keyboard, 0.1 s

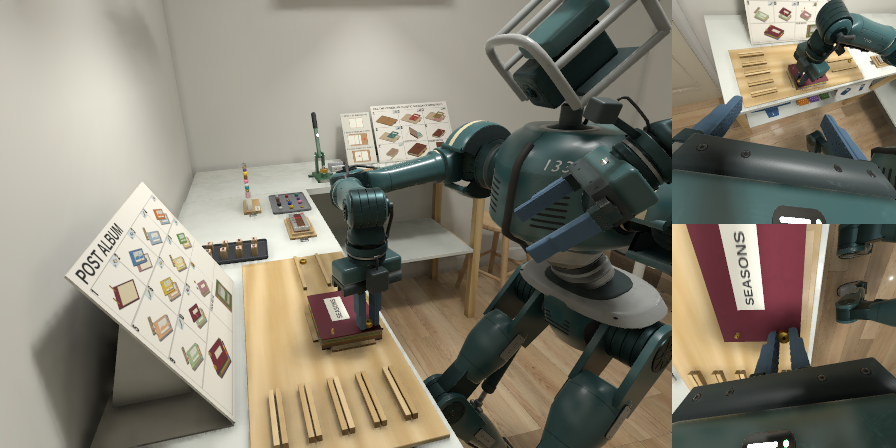R 38 421 613, 0 100 0, 90 0 43, 15. L 239 204 478, -72 66 23, 27 -4 96, 110. Base. Camera 1269, -2 36 93, 100 4 0

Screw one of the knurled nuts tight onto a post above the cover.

R> x15
